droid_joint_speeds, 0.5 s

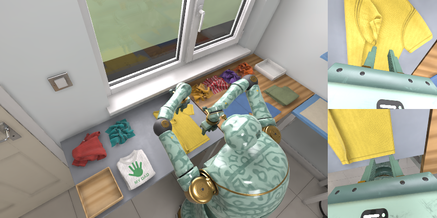R joints 132 27 -97 132 -102 95 -106, 380 -74 105, 1 0 -100, -1 -100 0, 35. L joints 122 1 -98 67 138 -106 98, 597 -27 106, 0 0 -100, -1 -100 0, 30. Torso joints 137. Base. Camera 90 499 1049, 48 -38 -79, -56 -83 5

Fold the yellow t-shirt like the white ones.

[-0.01, -0.12, 0.01, -0.08, 0.00, 0.01, 0.03, 0.71, -0.01, 0.04, 0.00, 0.00, -0.02, 0.00, -0.03, 0.75, 0.000, 0.000, 0.000, 0.000]
